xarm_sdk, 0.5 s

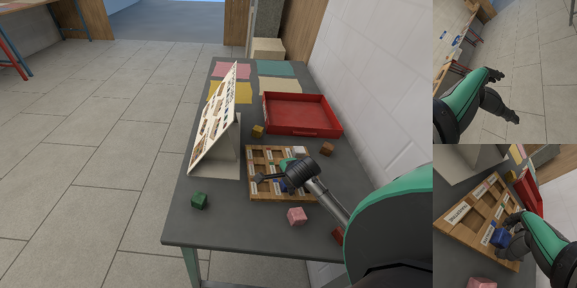R 343 -427 37, -12 -26 -96, 89 -45 1, 57, tips 15 12 125, 24 86 125, 7 82 126, -10 40 66, -21 40 59. L 430 444 352, 0 0 -100, -100 0 0, 96, tips 15 12 123, 21 -106 124, 4 -106 125, -13 -107 122, -28 -104 102. Base. Head -25 42. Camera 90 -35 593, 65 -31 -69, -42 -91 1
right.set_servo_cartesian([343.4, -427.1, 36.9, 179.6, 16.5, 63.0])
right.set_gripper_position(503)
right.move_thumb(14.9, 12.2, 124.5)
right.move_index(23.9, 86.3, 125.3)
right.move_middle(6.7, 81.7, 125.8)
right.move_ring(-10.0, 40.2, 66.2)
right.move_little(-21.5, 39.6, 59.1)
left.set_servo_cartesian([430.4, 444.1, 351.9, -180.0, -0.1, -90.1])
left.set_gripper_position(850)
left.move_thumb(15.0, 12.0, 123.1)
left.move_index(21.1, -105.6, 124.2)
left.move_middle(4.0, -106.2, 125.3)
left.move_ring(-12.6, -106.9, 121.5)
left.move_little(-28.2, -104.4, 102.2)
base.move(0.0, 0.0, 0.0)
head.move(-25.0, 42.0)

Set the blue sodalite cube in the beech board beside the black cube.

right.set_servo_cartesian([342.3, -427.3, 56.7, 180.0, 16.5, 63.1])
right.set_gripper_position(468)
right.move_thumb(14.9, 11.7, 123.8)
right.move_index(23.9, 79.3, 125.8)
right.move_middle(6.7, 81.8, 125.8)
right.move_ring(-10.1, 39.8, 66.1)
right.move_little(-21.3, 38.6, 60.0)
left.set_servo_cartesian([430.6, 443.7, 352.0, -180.0, 0.0, -90.1])
base.move(-0.1, 0.0, 0.0)
